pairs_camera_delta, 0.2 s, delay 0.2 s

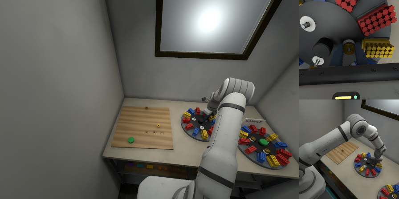R 461 156 949, 0 75 66, 86 -34 37, 24. Base. Camera 807, 0 -74 -67

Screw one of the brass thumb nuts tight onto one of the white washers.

position x=+0 y=+1 z=+0 rotation rx=+0.0 ry=+18.4 rz=+16.9 grip=-8 | base forward=+0 left=+0 turn_left=+0.0
